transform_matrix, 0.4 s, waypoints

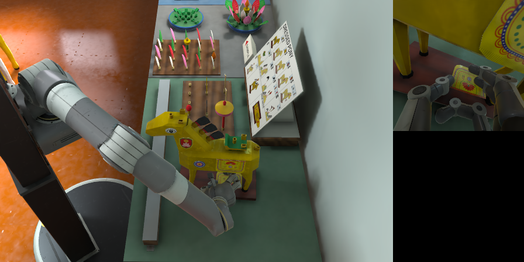R 464 -379 37, 53 63 -57, 84 -47 27, 44, tips 0 -21 176, 30 30 178, 0 47 179, -30 -25 119. Base. Camera -23 -949 1266, 35 52 -78, 82 -57 -1
matrix: 0.095 0.842 0.531 0.464 0.624 -0.466 0.627 -0.379 0.776 0.271 -0.570 0.037; gripper: 0.044; thumb: 0.000 -0.021 0.176; index: 0.030 0.030 0.178; middle: 0.000 0.047 0.179; ring: -0.030 -0.025 0.119
base: 0.000 0.000 0.000

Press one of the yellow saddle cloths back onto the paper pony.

matrix: 0.095 0.842 0.531 0.466 0.624 -0.466 0.627 -0.381 0.776 0.271 -0.570 0.036; index: 0.030 0.031 0.178; middle: 0.000 0.046 0.179
